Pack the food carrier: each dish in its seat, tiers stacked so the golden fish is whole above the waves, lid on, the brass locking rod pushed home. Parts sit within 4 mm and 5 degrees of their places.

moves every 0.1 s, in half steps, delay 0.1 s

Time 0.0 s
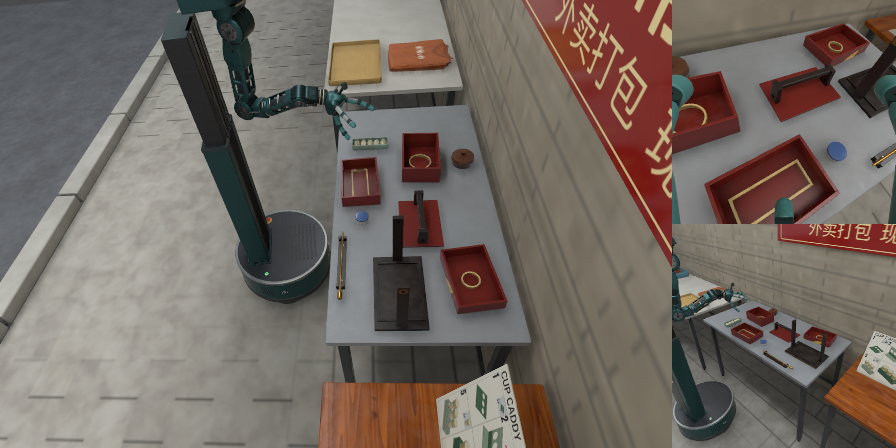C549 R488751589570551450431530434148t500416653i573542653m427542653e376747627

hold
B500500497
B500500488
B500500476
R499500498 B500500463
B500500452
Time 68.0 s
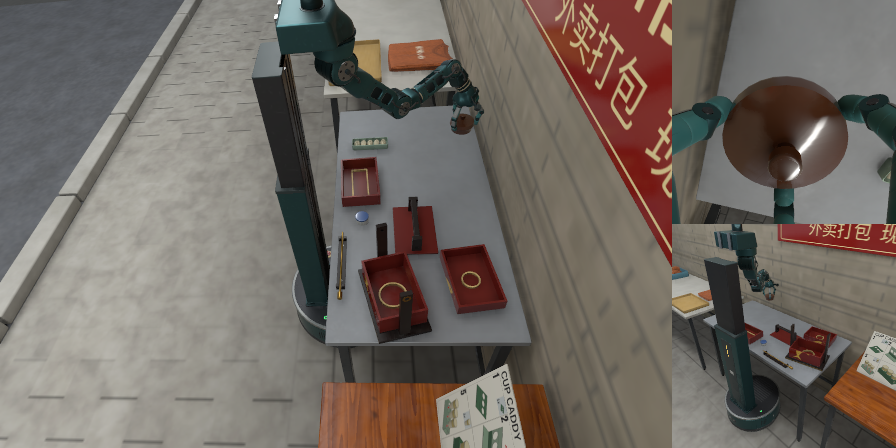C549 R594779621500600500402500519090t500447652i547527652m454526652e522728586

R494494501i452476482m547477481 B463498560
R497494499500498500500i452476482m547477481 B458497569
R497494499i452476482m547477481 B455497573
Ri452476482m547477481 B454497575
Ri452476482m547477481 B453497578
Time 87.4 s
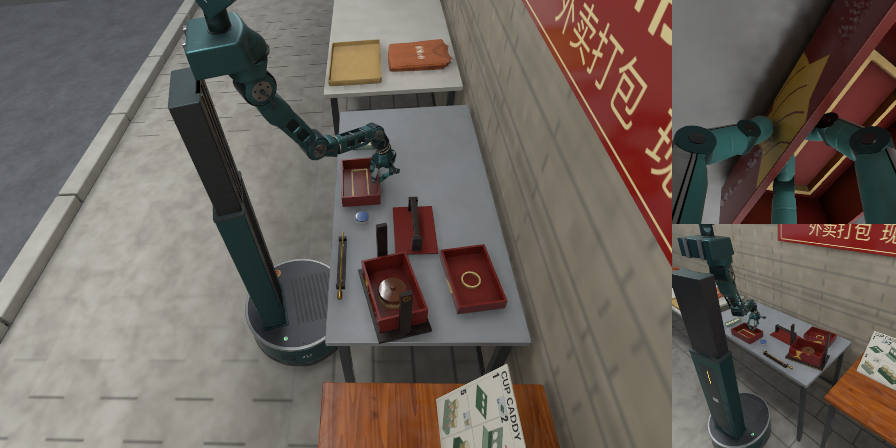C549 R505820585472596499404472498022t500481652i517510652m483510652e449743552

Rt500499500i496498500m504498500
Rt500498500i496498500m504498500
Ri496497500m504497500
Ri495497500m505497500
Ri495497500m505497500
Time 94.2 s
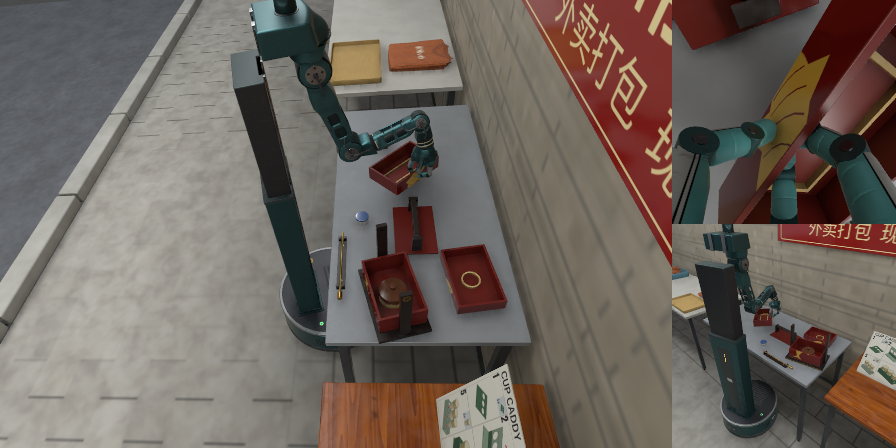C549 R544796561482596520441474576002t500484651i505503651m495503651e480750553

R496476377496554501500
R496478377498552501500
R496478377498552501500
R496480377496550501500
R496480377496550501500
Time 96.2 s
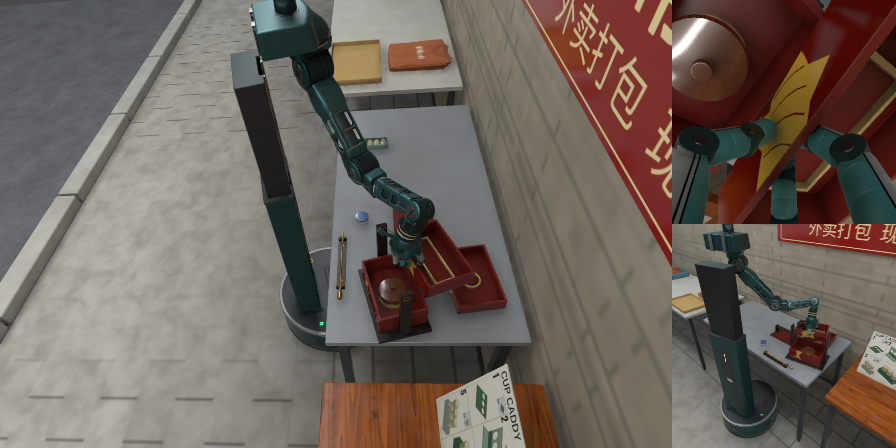C549 R526787449524597510591474532002t500484651i505503651m495503651e491731503

R477506476501518497500
R487502487501510497500
R497498497
R500496500499500498500
hold
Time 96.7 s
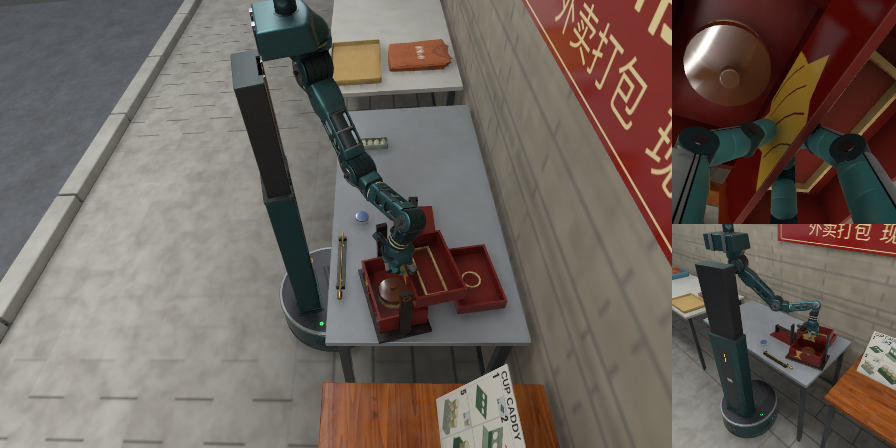C549 R522788443527596507594472520002t500484651i505503651m495503651e489729499

R496498501499500496500
R478500499499500492500
R456504496501500489500
R438506491501500489500
R428508488501500491500
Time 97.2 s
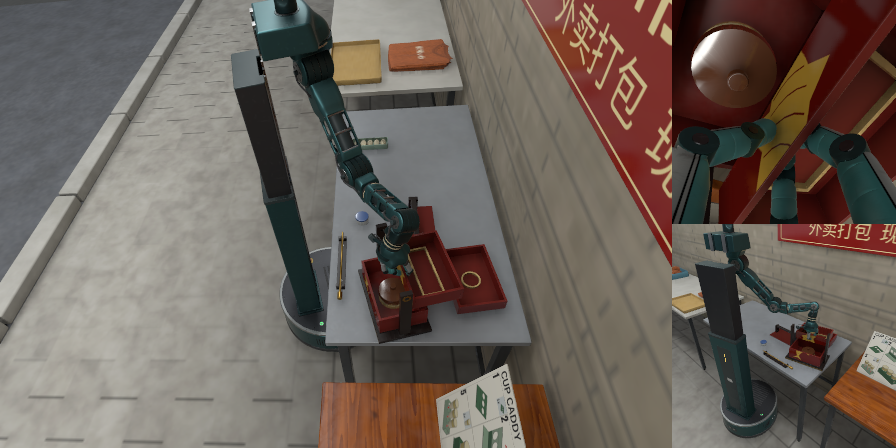C549 R518789443530595506593469520002t500484651i505503651m495503651e485732501

R428508486
R432508485
R440508486
R450506489
R459504493
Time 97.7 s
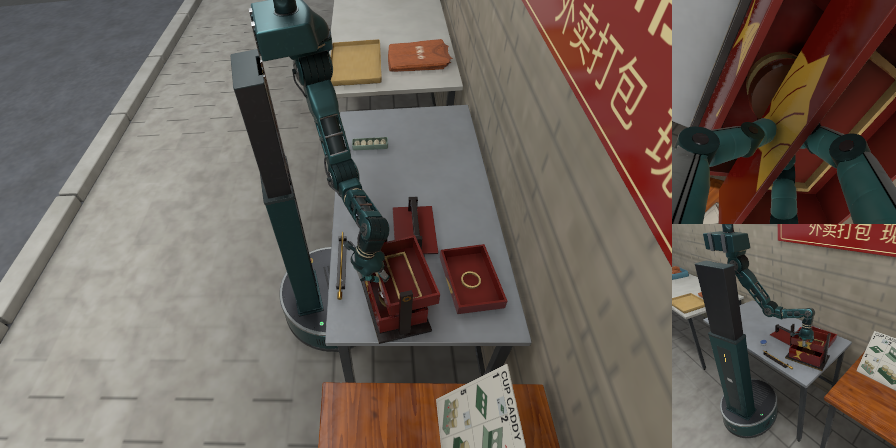C549 R500792439534594507592466520002t500484651i505503651m495503651e475735501

R468502494
R482500498
hold
hold
hold
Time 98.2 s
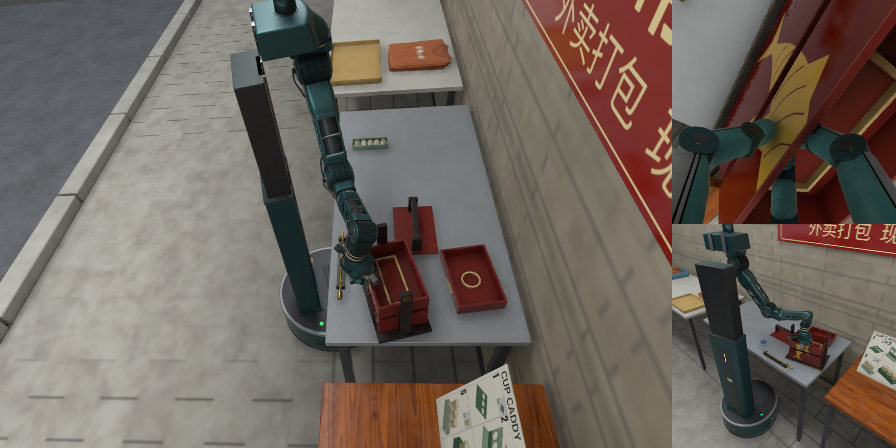C549 R493793438533594507592466520002t500484651i505503651m495503651e472736501

hold
R500498500
R500500500
R502502499500500500500
R502506499
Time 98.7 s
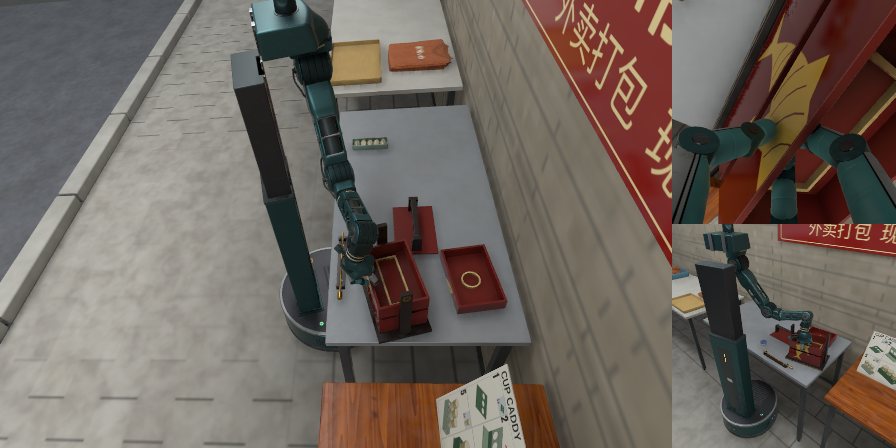C549 R493793438533594507592466520002t500484651i505503651m495503651e472736501

R501508502502500499500
R499508503
R498506501
R498506501
R498506501
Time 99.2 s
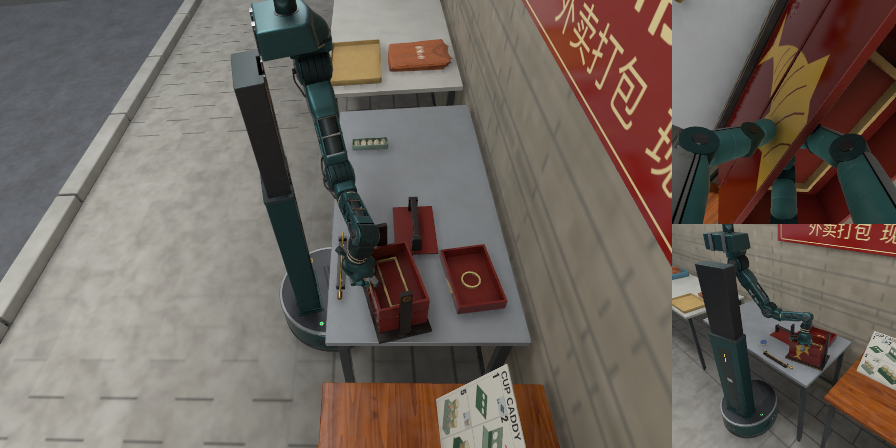C549 R493795438532594507592467520002t500484651i505503651m495503651e473736501

hold
hold
R500502500500500500500t500531479i465480463m535480463
R500500500t500522486i475486476m525486476
Rt500503497i499499494m501499494
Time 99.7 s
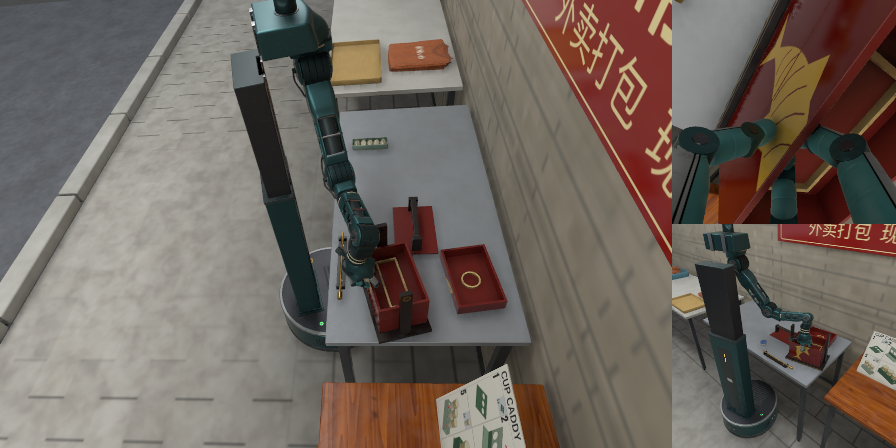C549 R493796438532595507592467520002t500485651i505503651m495503651e473735501

Rt500489501i517510501m483510501
Rt500487502i520512502m479512502
R498496501t500486502i522512503m478513503
R501482502t500494501i510506501m489506501
R501466502t500499500i502501500m498501500
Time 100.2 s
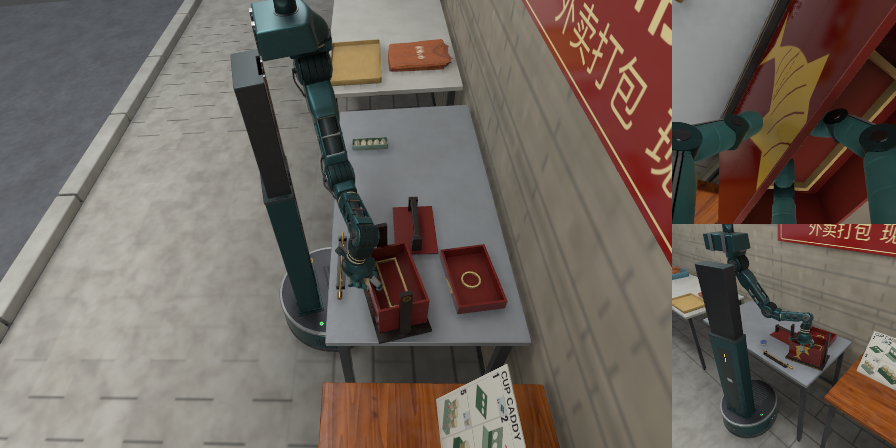C549 R493796438532594507592467520042t500470652i525515652m474515652e473736501

R504448501497498503500
R514436504491494505500
R545438514482488510500t500501500
R579452526474480515500
R602468539472476516500
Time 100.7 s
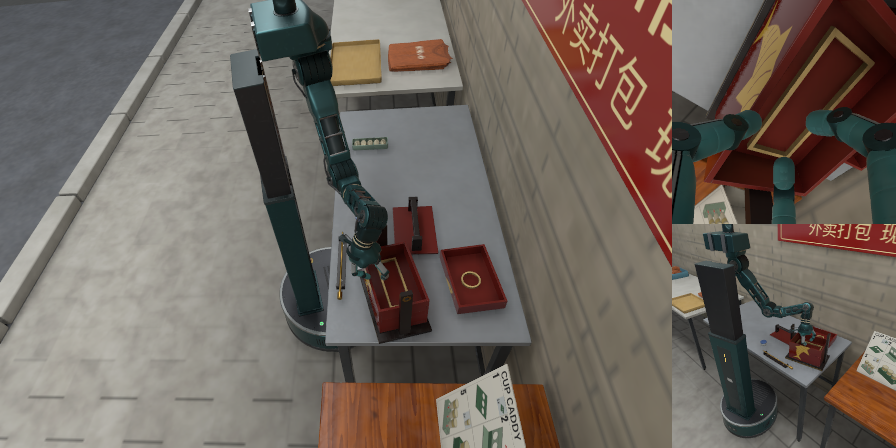C549 R497783439528596502593472526042t500471652i525514652m475515652e475737503

R607482553477474512500
R598492570482470508500
R584498586485468507500
R569502597489464506500
R557506605491462505500
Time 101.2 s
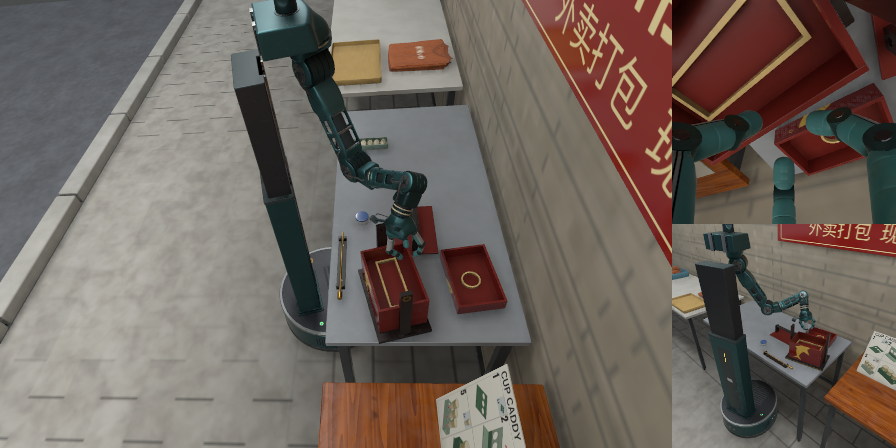C549 R525778457519597487583492555041t500471652i525514652m475515652e486742518

R549516606493462504500
R543524602496462506500
R536530593497462503500
R530532583497466503500
R524532572499470503500
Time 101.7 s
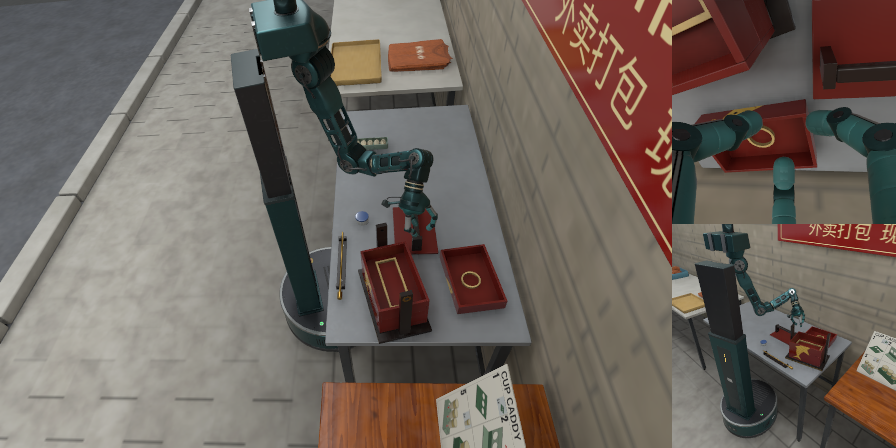C549 R537783483519597487559499581041t500471652i525514652m475515652e483748535

R519530563498472501500
R514526554498476501500
R512522542498482501500
R506514525500490500500
hold
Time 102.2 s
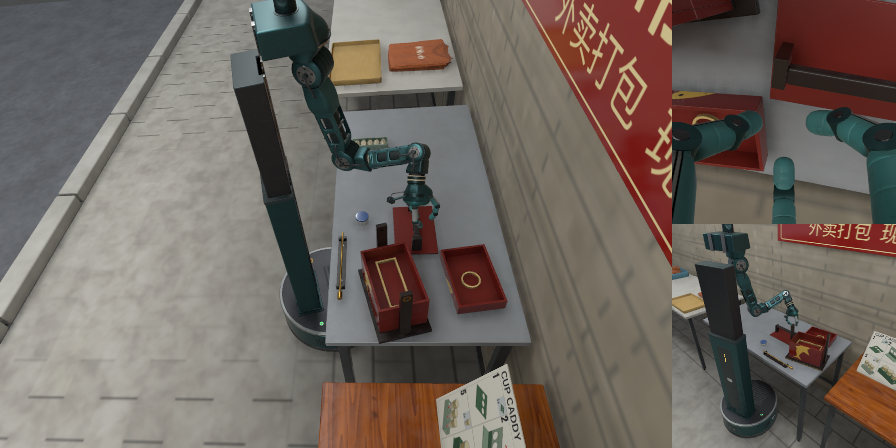C549 R541790497519598489541502591041t500471652i525514652m475515652e477750543

R500500500
hold
hold
hold
B498500503
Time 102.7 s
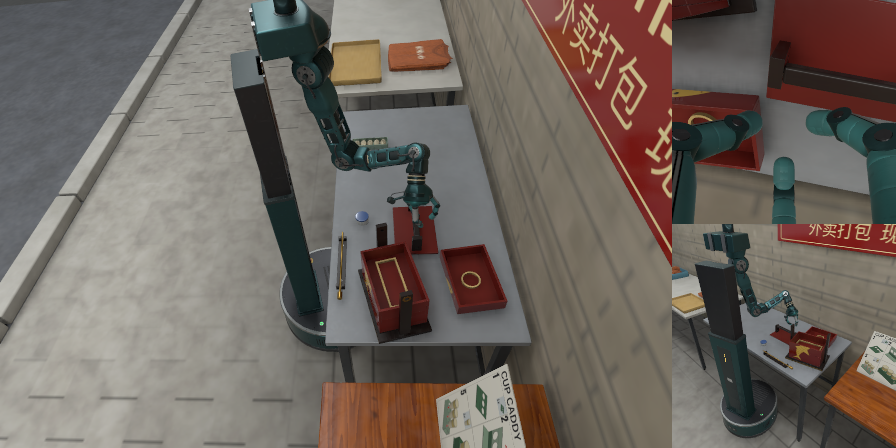C549 R541790498520597490540502592041t500471652i525514652m475515652e477750543

B493500511
B486500523
B479499535
R496498501 B472499547
B466498557
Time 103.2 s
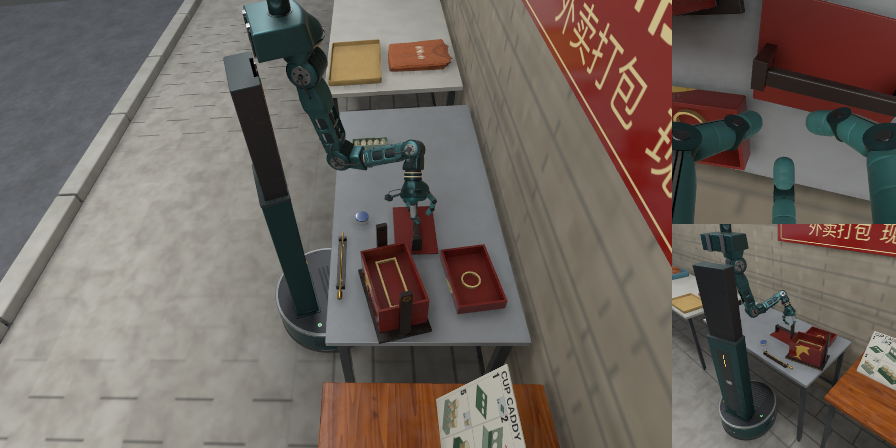C549 R539791505520598491533502595041t500471652i525514652m475515652e472750544

B461498565
R498498500 B457497570
B453497575
R498500500500498500500 B452496579
R498500498 B452496579
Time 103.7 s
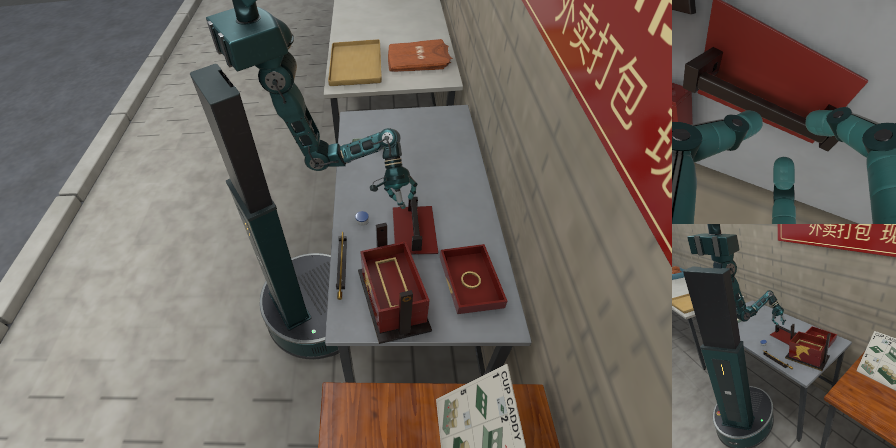C549 R524790524522598496508502600041t500471652i525514652m475515652e451750545

B452496578
B453497574
B457497570
B461497564
B466498555
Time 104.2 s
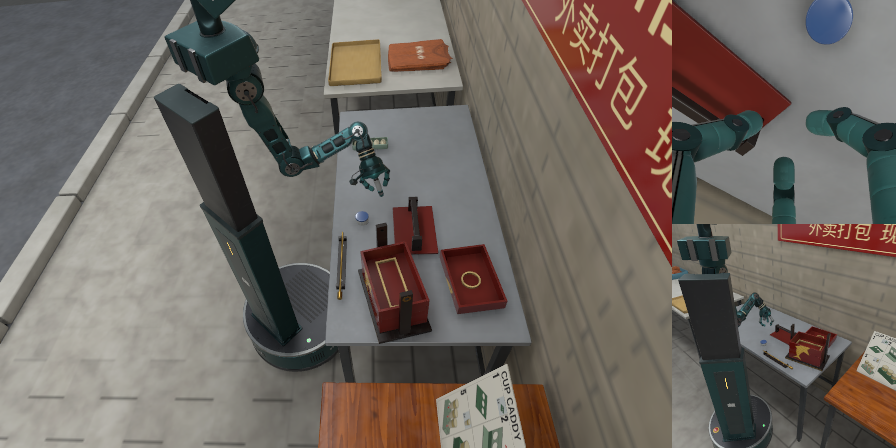C549 R505790539522597502481502598041t500471652i525514652m475515652e427750540

B471498544
B478499534
R503502499 B486499522
B493499511
R504502502499502502500 B502499505
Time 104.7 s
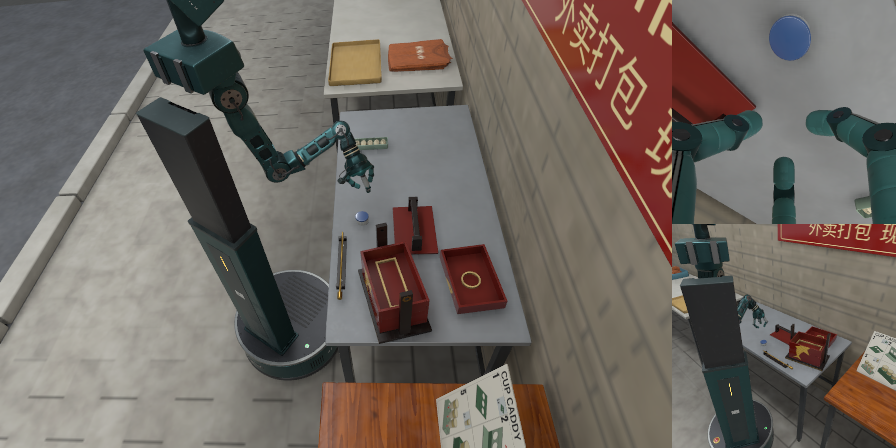C549 R492790545522597506466502594041t500471652i525514652m475515652e415750534

B514499505
B527500510
B538500517
B547500520
B555501522
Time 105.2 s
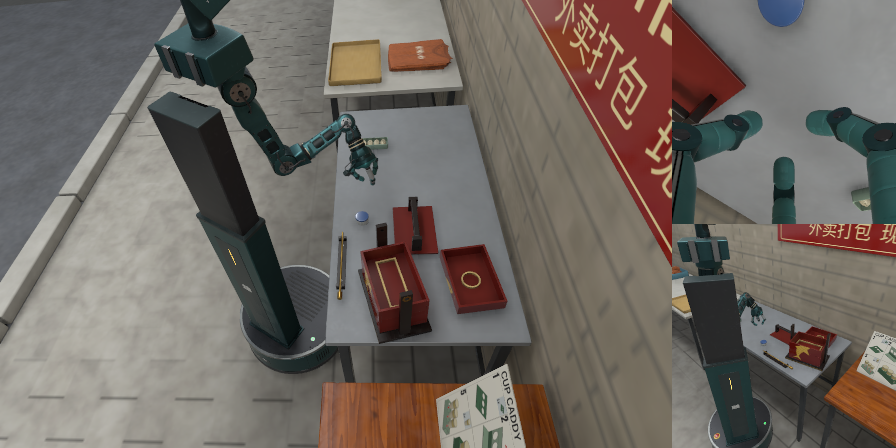C549 R498790558521598506464502593041t500471652i525514652m475515652e420750543

B562501525
B565502525
B565502525
B563502524
B560501521
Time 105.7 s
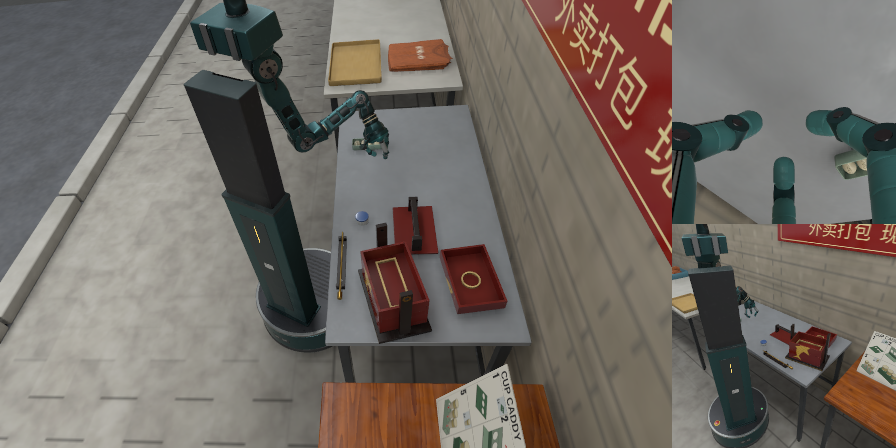C549 R512791596520598508457502590041t500471652i525514652m475515652e435750573

B553501518
B544501516
B534501513
B522501507
B510500502
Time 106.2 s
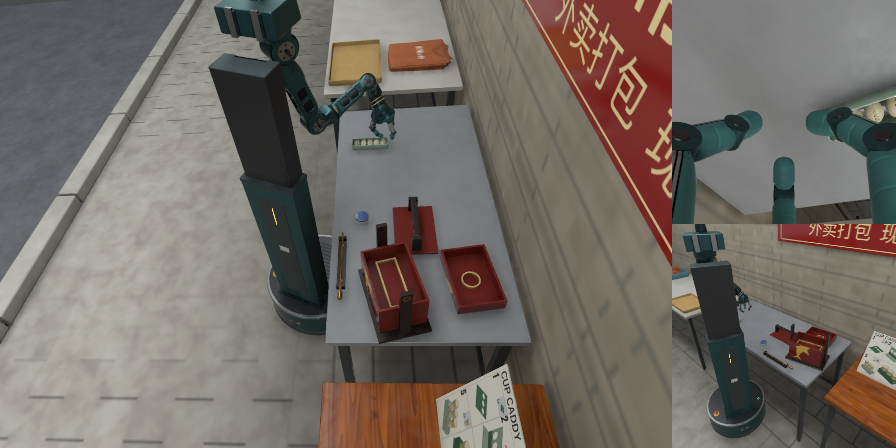C549 R520791624520598508451502587041t500471652i525514652m475515652e445750598

hold
hold
hold
hold
hold
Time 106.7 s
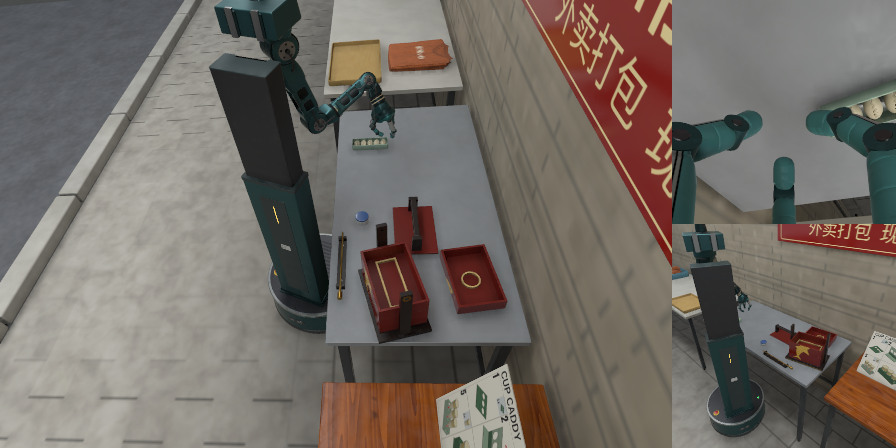C549 R520790624520598509451502587041t500471652i525514652m475515652e446750600

hold
hold
hold
R488508514499492502500t500494500i505503500m495503500
R477518530498484503500t500489500i510506500m491505500
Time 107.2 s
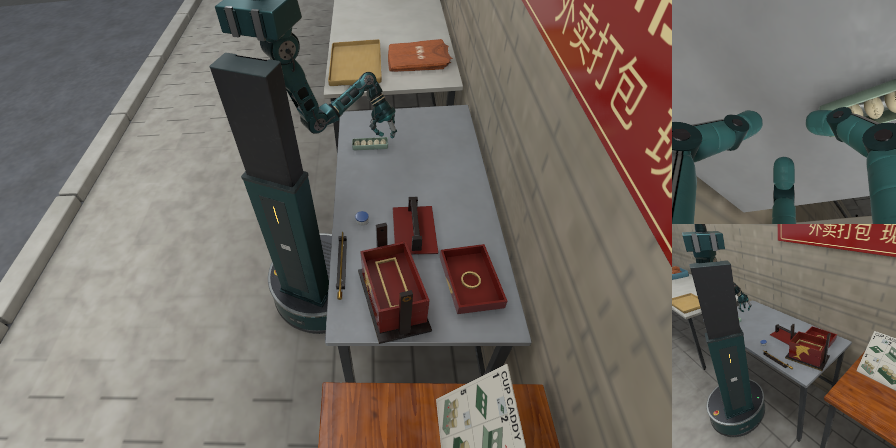C549 R520790625520598509451502587041t500471652i525514652m475515652e446750600

R465530544495476504500t500484500i514508500m486508500
R458536551494472506500t500483500i516509500m485509500
R453540555493470507500t500482500i516509500m484509500
R454540558493470510500t500483500i515509500m484509500
R457540553492470512500
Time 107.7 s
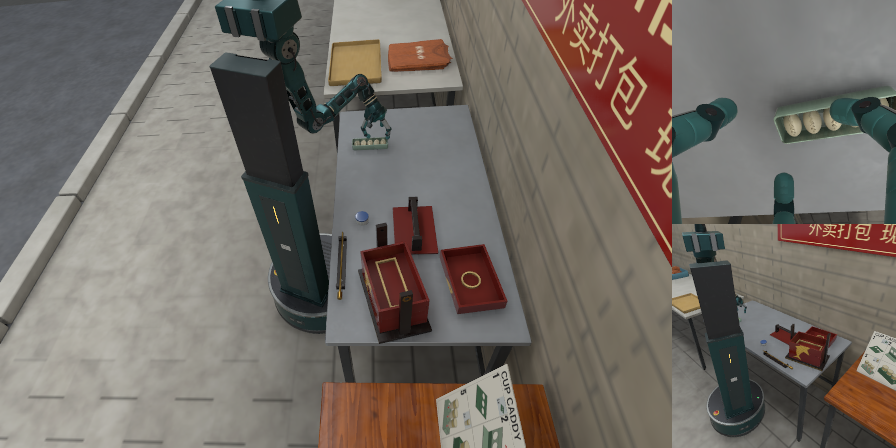C549 R510800638512599507431503573087t500447653i545526652m455526652e443751601

R462534549493472510500
R466530542493478510500
R471526536493482510500
R477520528494484508500
R481516521497488505500
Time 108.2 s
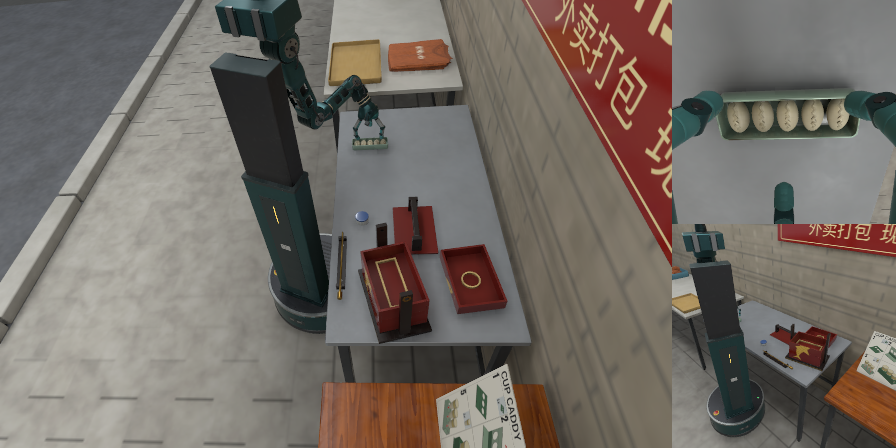C549 R500808649502600501417501556105t500439652i552530652m447531652e443750606

R489510512498492503500
hold
hold
hold
hold
R508514496500502500500t500502500i499500500m501500500
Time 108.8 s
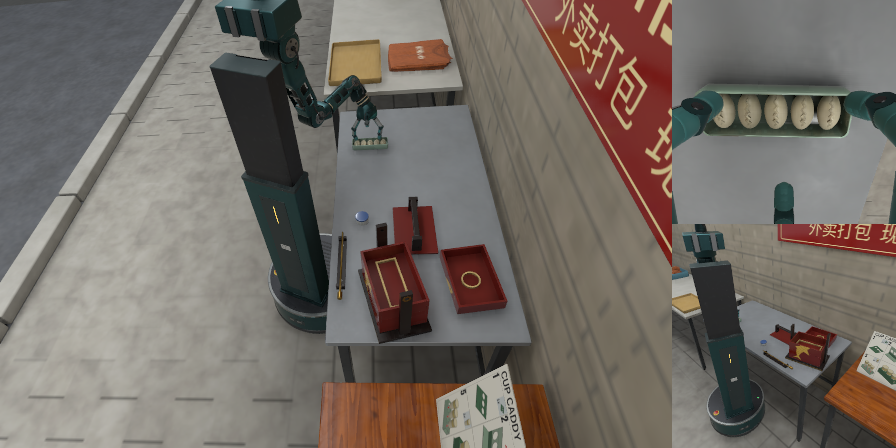C549 R498810651500600500414500552105t500439652i552530652m447531652e443749608

R516528491500504500500m502499500
R513540492
R508546496
R502544497
R500536500
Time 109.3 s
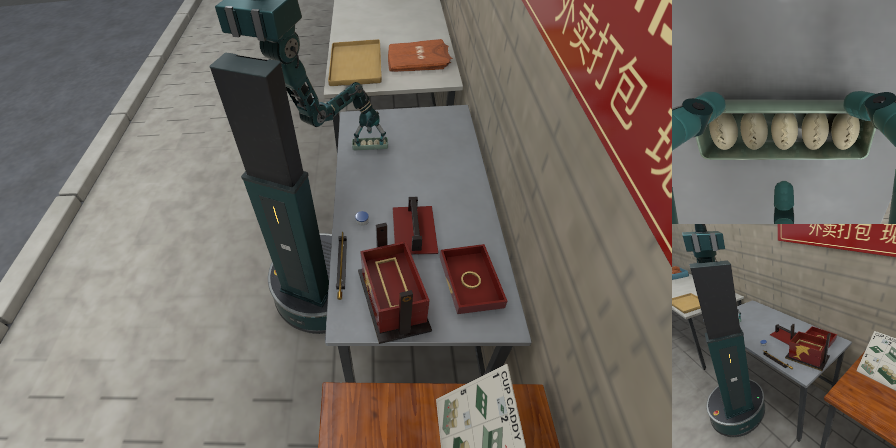C549 R501819650500600500415500553103t500441652i552530652m448530652e445749609

R500530500
R500522500
R500512500
hold
hold
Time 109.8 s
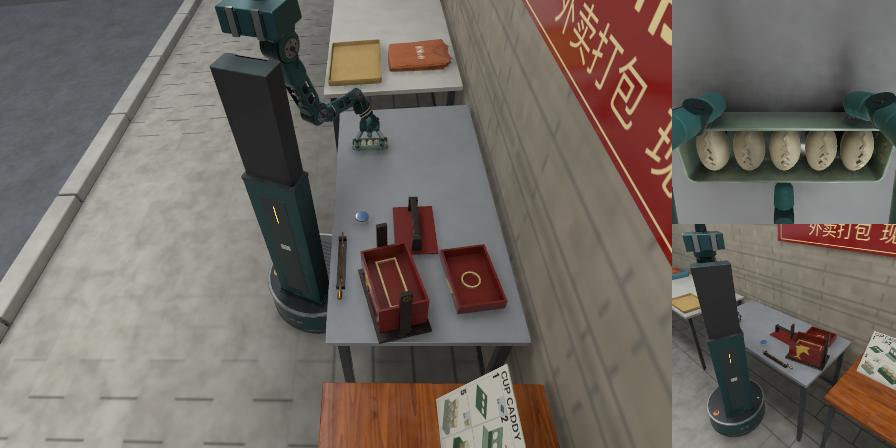C549 R501825650500600500415500553103t500441652i552530652m449530652e446748610

hold
Rt500504500i495497500m505497500
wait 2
Rt500502500i496497500m504497500
Ri496497500m504497500
Ri496497500m504497500
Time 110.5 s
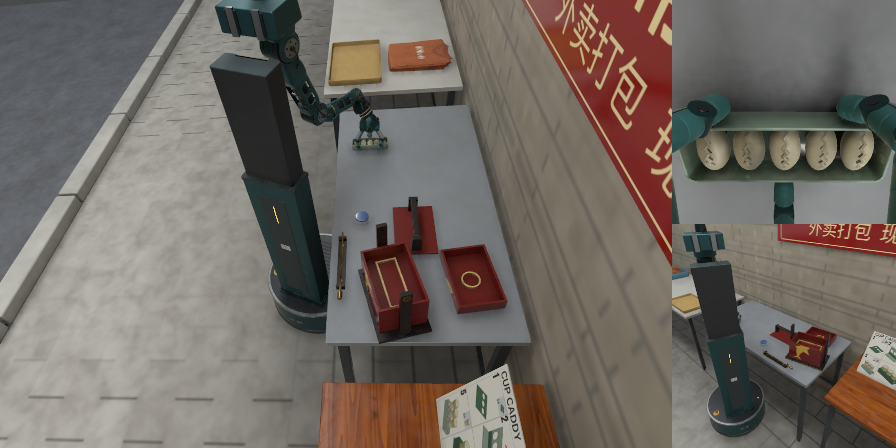C549 R501825650500600500415500553092t500445652i547527652m453527652e446748610

Rt500504500i496497500m504497500
Rt500505500i496497500m504497500
Rt500505500i496498500m504498500
Rt500505500i496498500m504498500
Rt500505500i496498500m499500500
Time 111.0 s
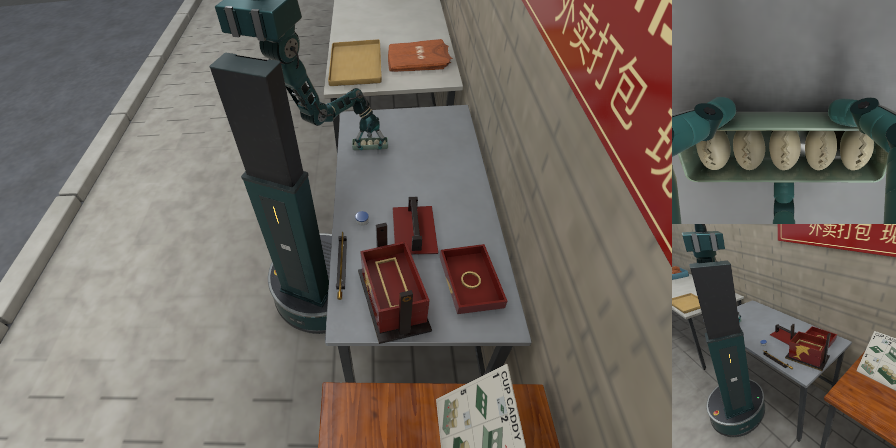C549 R501825650500600500415500553081t500449652i541524652m459524652e446748610

Rt500505500i499500500
Rt500505500
Rt500505500i501500500
Rt500505500
Rt500505500
Rt500501500i499500500
Rt500506499i491495499m510494499
Rt500513497i482490496m519489496
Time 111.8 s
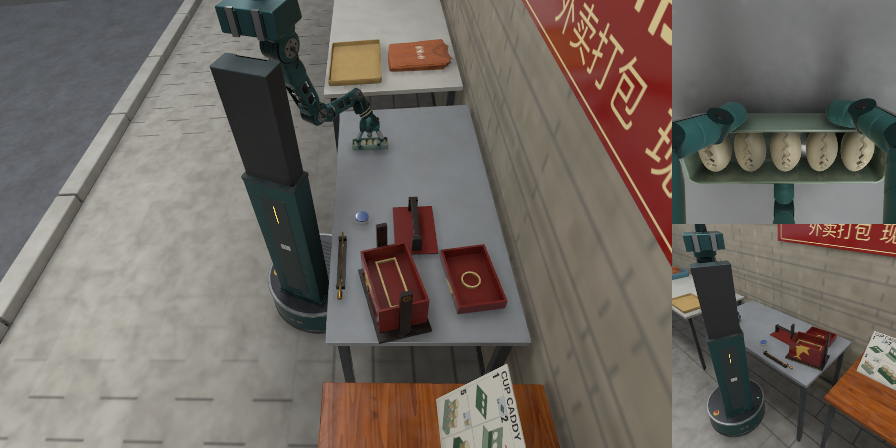C549 R501825650500600500415500553075t500458653i540523652m457525652e446748610

Rt500519494i477487493m525486493
Ri481489494m525486493
Rt500515495i483490494m524486493
hold
Rt500512497
hold
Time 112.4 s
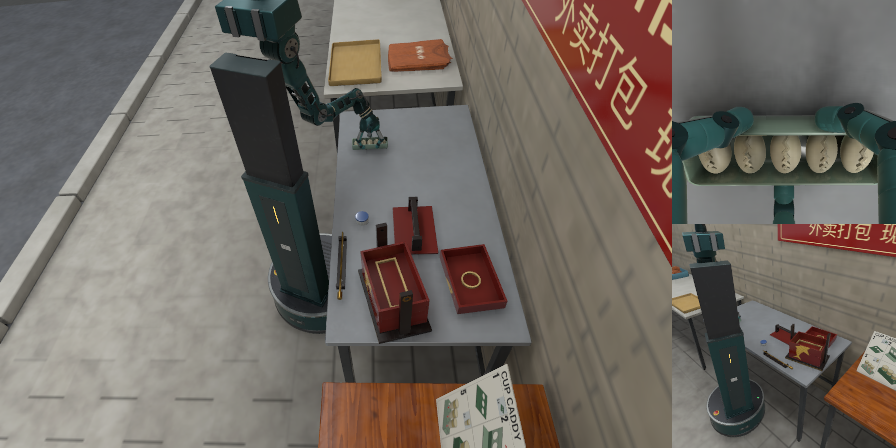C549 R501825650500600500415500553064t500464651i531518651m458524652e446748610

R500488500
R500468500
R501444498501500498500
R502424497503500499500
R506412492504498501500
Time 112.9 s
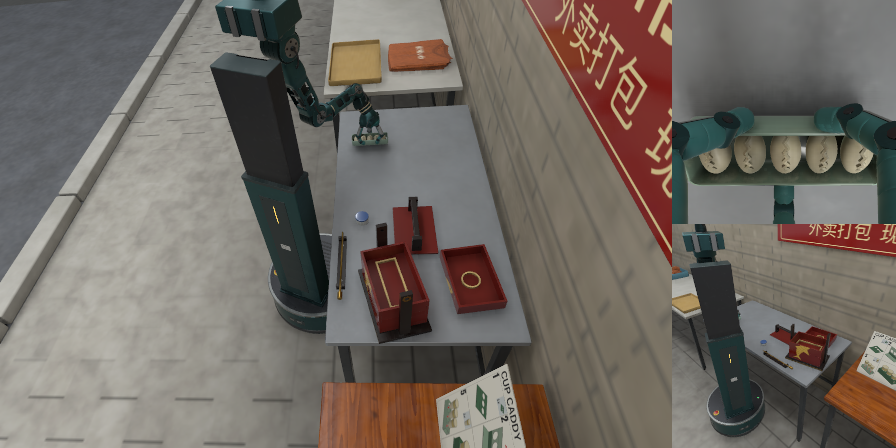C549 R501817650501600500415500553063t500465651i531518651m457525652e445749609

R512406486504496501500
R514408483502496501500i485493495
R515412481
R515422486500498500500i485493495
R515432488498498499500i485493495
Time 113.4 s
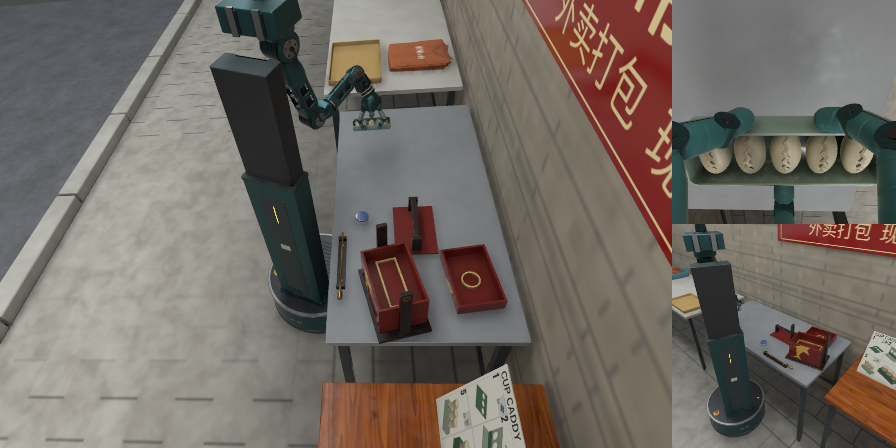C549 R504793646500600503414499551063t500465651i531518651m457525652e444750606

R514440490i485493495
R513448492i485493495
R507464493i485494495
R504482498i485494495
Ri485494495
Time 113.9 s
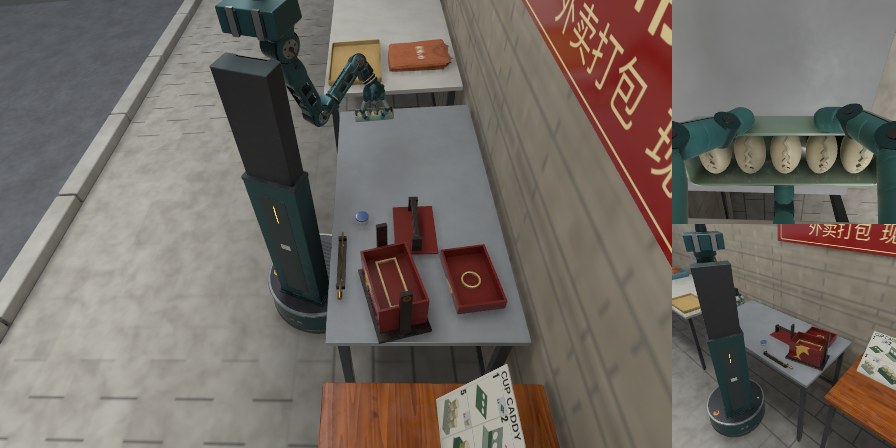C549 R507780643501600502414499550063t500465651i531518651m457525652e448748608

Ri485494495
Ri485494495
Ri484494495
Ri484494495
Ri484494495 B494500498
Ri484495495 B482500494
Ri484495495 B469500490
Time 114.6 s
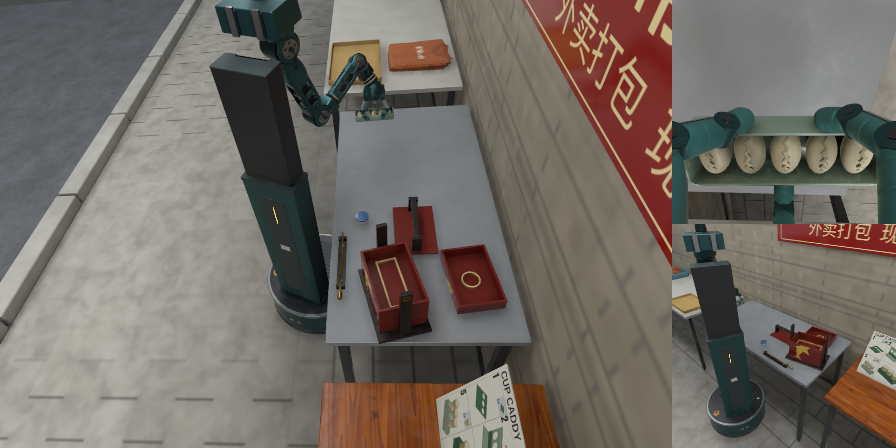C549 R507780643500600502414500551063t500465651i531518651m457525652e448748608

R495494489i484495495 B458501485
Ri484495495 B449501482
Ri484495495 B441501481
Ri484495495 B437501480
R500498500i484495495 B435501478
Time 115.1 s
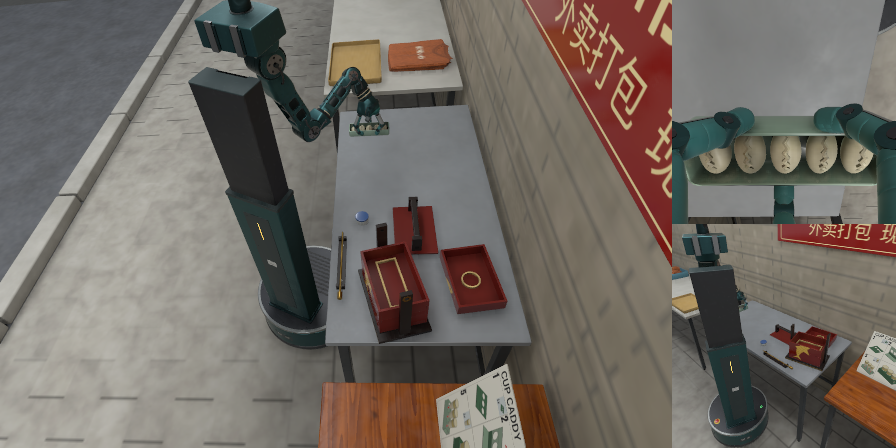C549 R499780613501600502417499556063t500465651i531518651m457525652e439748585

Ri484496495 B436501478
Ri484496495 B438501479
Ri484496495 B444501481
R499498502i484496495 B453501485
Ri484496495 B463501488
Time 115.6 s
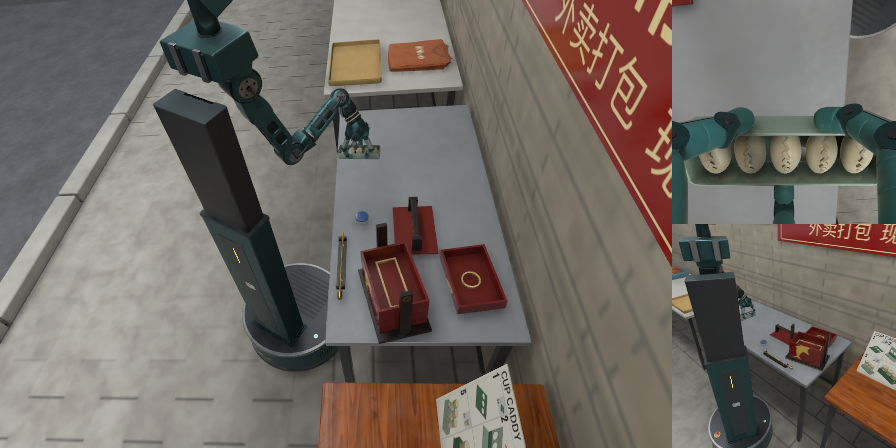C549 R487780578501600502421499562063t500465651i531518651m457525652e425748554

Ri484496495 B475501493
Ri484496495 B488500497
R504502506497500501500i484496495 B497500496
Ri484497495 B501500485
Ri484497495 B501500470
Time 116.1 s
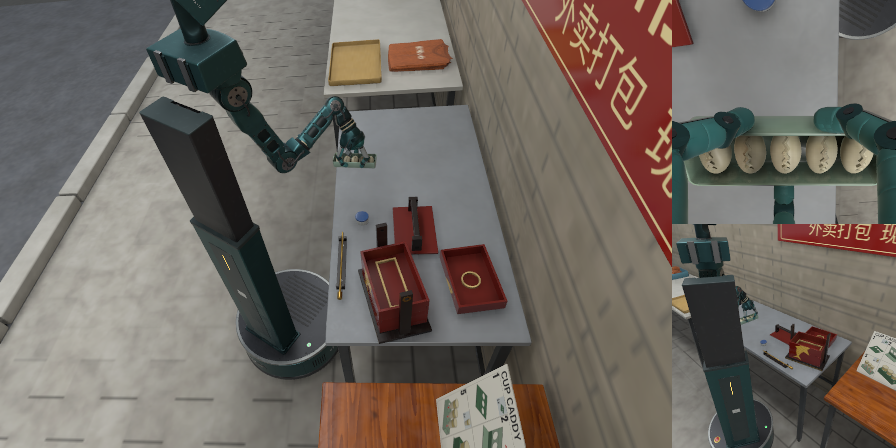C549 R483780568501600502423500564063t500465651i531518651m457525652e420748544

Ri484497495 B500500455
R499496493i484497496 B500500444
Ri484497496 B500500435
Ri484497496 B500500429
Ri484497495 B500500426
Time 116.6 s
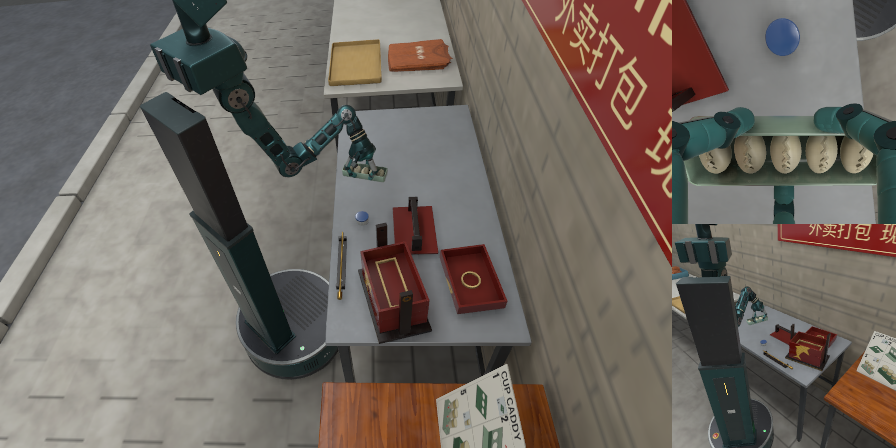C549 R493780548501600501437500578063t500465651i531518651m457525652e425748538

Ri484497495 B500500426
R500498500i484497495 B500500429
Ri484497495 B500500434
Rt499510497i484498495 B500500442
Ri484498495 B500500454
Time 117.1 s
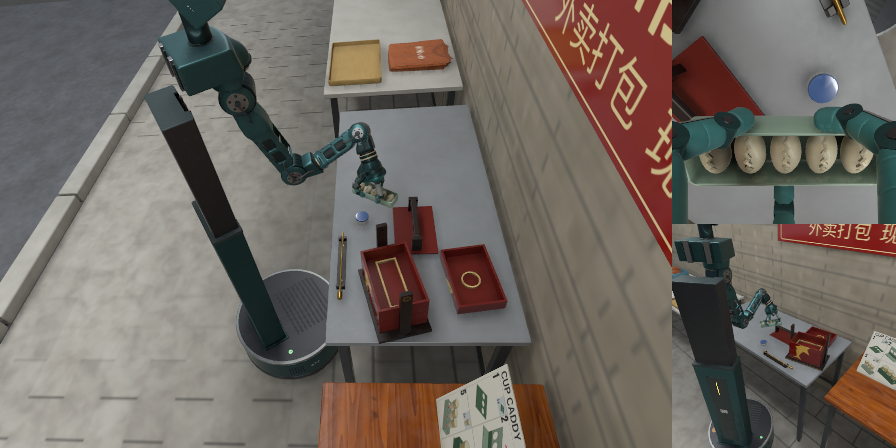C549 R499780519501600501459500591063t500465651i531518651m457525652e431748527

Ri484498495 B500500468
R500498504i484498496 B500500482
Ri484498496 B502500492
R498498502i484498496 B510500491
Ri484498495 B522500481
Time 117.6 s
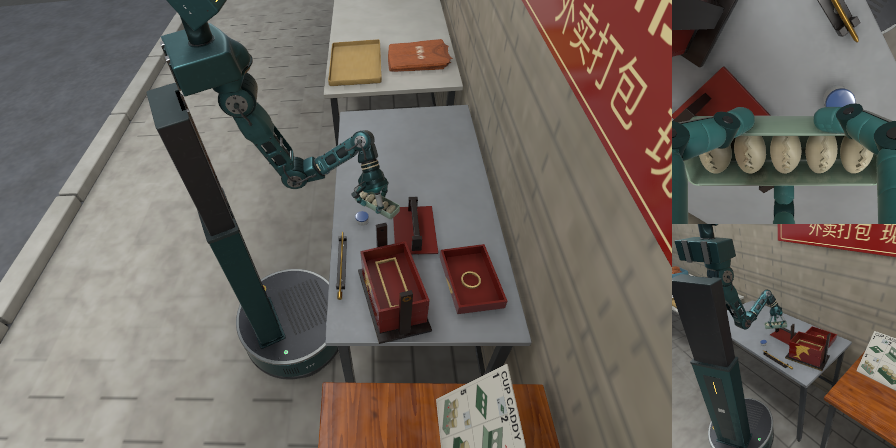C549 R500780510501600501467500595063t500465651i531518651m457525652e432748522

Ri484498495 B534499468
Ri484498495 B545499457
Rt499510497i484499496 B553498450
Rt499510497i484499496 B560497443
R501500498t499510497i484499496 B564497439
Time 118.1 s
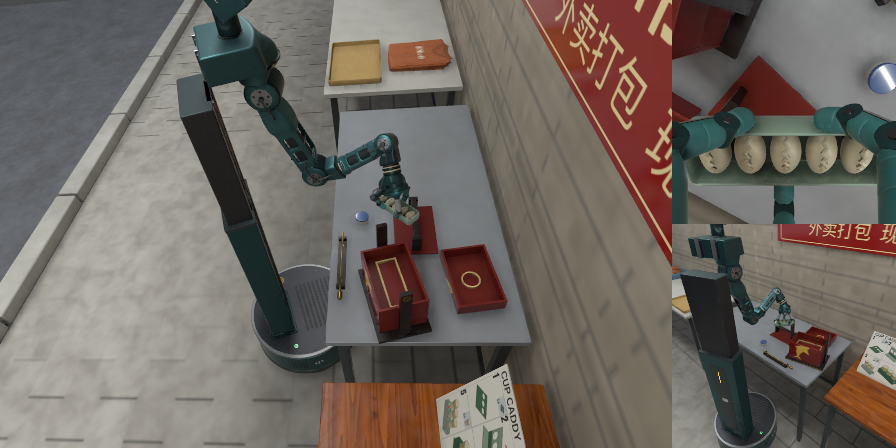C549 R519780502501600500481500598063t500465651i531518651m457525652e451748523

R499498496t499510497i484499496 B566497439
Rt499510497i484499496 B564496439
Rt499510497i484499496 B561497441
Rt499510497i484499496 B556497448
Rt499510497i484499496 B548498456
